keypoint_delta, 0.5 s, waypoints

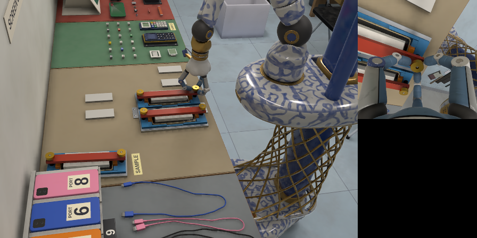R 120 844 1132, 0 100 0, 100 0 5, 31, tips 0 -23 132, 21 12 132, -20 12 133. Base. Camera 892, 4 66 75, 100 -7 0

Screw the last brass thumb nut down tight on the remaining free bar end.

R500501501511500488488500512t500502499i493497500m505496500 B500500500
